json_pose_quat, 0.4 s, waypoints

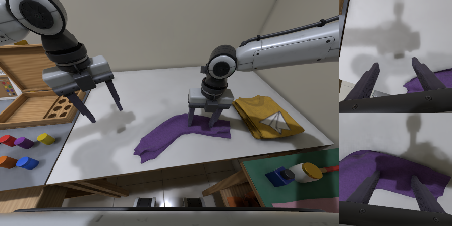R 419 -126 776, 0 0 -100, -5 -100 0, 76. L 399 214 872, 0 0 -100, 58 -81 0, 79. Base. Head 0 50. Camera 146 0 1169, 64 0 -77, 0 -100 0
{"right": {"position": [0.419, -0.126, 0.776], "rotation": [0.000, 1.000, -0.023, 0.002], "gripper": 0.076}, "left": {"position": [0.399, 0.214, 0.872], "rotation": [0.001, -0.952, -0.307, 0.002], "gripper": 0.079}, "base": [0.000, 0.000, 0.000], "head": [0.000, 0.873]}

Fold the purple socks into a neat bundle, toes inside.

{"right": {"position": [0.420, -0.111, 0.774], "rotation": [0.001, 1.000, -0.023, -0.001], "gripper": 0.056}, "left": {"position": [0.400, 0.214, 0.872]}}
